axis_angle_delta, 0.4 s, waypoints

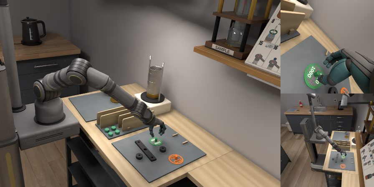R 494 -316 896, 10 -1 -99, 99 -10 10, 31, tips 12 18 104, 20 61 105, 5 61 105. Base. Camera -255 -1155 1663, 54 72 -44, 82 -56 8

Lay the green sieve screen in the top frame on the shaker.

position: -0.1 0.0 -2.5; gripper: 1.8; thumb: 0.0 0.6 0.0; index: 0.0 -0.7 0.0; middle: 0.0 -0.9 0.0
base: 0.0 0.0 0.0
